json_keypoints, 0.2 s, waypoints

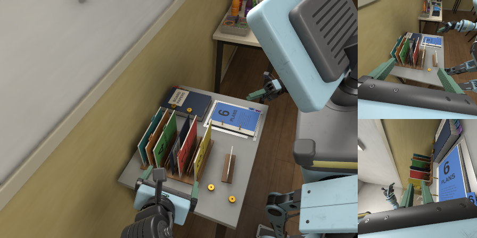R 316 -335 115, 74 68 -1, 27 -31 -91, 20. L 437 249 333, 16 -83 -54, -98 -6 -20, 110. Base. Camera 282 510 900, 28 -60 -75, -93 -36 -6
{"right": {"points": [227.4, -416.3, 116.3, 310.4, -329.0, 133.5, 321.2, -341.3, 97.1]}, "left": {"points": [417.5, 347.8, 397.4, 373.5, 244.4, 320.0, 500.6, 252.8, 345.7]}, "base": [0.0, 0.0, 0.000]}

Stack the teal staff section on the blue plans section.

{"right": {"points": [284.3, -404.2, 128.9, 351.8, -304.1, 143.4, 368.8, -318.7, 110.4]}, "left": {"points": [417.4, 348.1, 397.5, 373.4, 244.6, 320.1, 500.5, 253.0, 345.8]}, "base": [-0.1, 0.2, 0.000]}
